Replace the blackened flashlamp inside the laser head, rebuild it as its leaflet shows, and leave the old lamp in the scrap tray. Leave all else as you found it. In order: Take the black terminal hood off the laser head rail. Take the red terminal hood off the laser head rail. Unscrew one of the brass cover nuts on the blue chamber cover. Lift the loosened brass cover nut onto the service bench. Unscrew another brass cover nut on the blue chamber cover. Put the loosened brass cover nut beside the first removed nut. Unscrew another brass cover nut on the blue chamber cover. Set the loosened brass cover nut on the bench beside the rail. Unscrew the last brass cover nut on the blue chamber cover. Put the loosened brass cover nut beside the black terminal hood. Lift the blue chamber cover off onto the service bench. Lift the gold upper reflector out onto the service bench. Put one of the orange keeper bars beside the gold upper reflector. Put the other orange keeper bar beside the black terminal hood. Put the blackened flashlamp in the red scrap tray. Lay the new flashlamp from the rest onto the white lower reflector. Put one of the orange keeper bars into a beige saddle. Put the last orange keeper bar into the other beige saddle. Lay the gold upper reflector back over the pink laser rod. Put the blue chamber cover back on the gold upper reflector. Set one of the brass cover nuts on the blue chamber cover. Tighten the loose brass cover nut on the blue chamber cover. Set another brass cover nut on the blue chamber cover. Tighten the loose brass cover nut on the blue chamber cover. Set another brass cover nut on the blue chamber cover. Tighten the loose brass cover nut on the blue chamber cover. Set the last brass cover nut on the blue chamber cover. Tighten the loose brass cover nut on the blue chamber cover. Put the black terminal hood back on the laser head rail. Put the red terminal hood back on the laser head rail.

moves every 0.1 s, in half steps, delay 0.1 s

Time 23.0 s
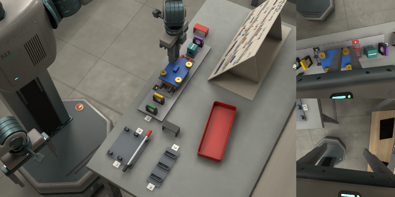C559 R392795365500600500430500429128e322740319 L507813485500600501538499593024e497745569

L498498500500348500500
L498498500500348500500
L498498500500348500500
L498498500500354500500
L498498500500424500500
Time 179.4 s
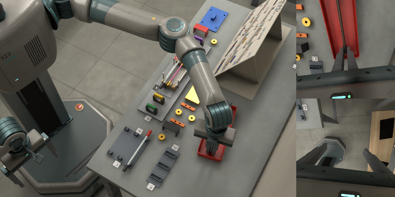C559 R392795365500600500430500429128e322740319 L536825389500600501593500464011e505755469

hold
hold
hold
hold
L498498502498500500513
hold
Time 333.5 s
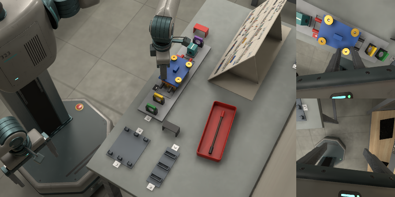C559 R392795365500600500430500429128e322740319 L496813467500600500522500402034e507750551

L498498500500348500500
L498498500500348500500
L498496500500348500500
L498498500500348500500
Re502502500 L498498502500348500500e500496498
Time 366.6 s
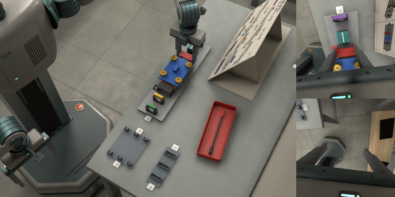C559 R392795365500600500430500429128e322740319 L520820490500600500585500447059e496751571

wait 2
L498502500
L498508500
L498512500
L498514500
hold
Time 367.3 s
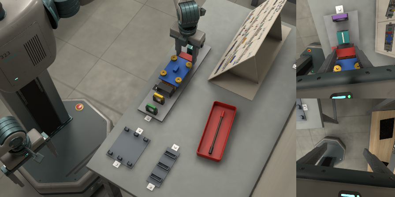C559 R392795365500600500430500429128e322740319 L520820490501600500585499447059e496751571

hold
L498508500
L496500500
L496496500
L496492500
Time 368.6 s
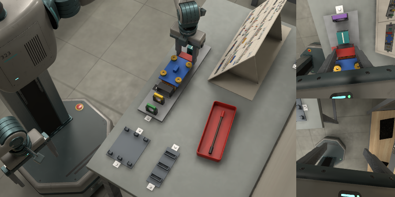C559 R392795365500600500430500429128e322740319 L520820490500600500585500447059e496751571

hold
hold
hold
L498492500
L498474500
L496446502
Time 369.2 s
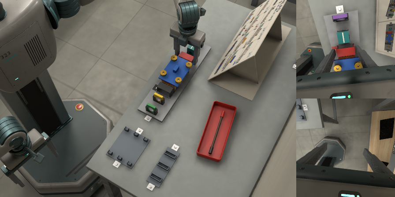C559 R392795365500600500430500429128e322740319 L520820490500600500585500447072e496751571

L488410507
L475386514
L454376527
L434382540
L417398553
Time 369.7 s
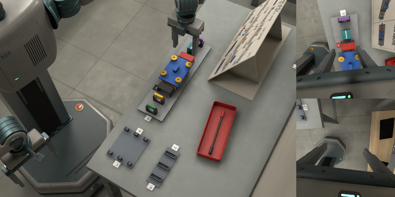C559 R392795365500600500430500429128e322740319 L516801492501600500585499447072e494748574

L415420555500500500528
L427450546
L448474533
L469490518
hold
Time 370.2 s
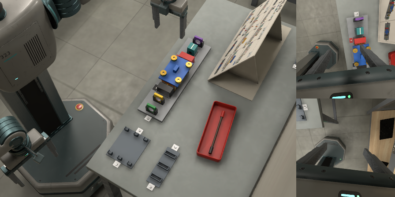C559 R392795365500600500430500429128e322740319 L502788501501600499585499447100e488747582

hold
hold
hold
hold
hold
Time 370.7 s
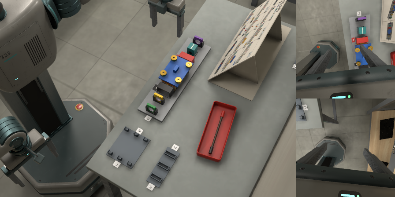C559 R392795365500600500430500429128e322740319 L501788502501600500585499447100e488747582

hold
hold
hold
hold
hold
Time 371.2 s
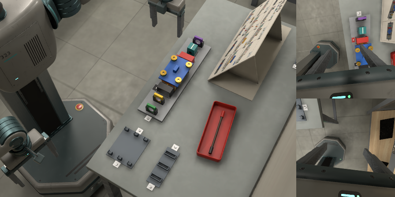C559 R392795365500600500430500429128e322740319 L501788502500600500585499447100e488747582

done
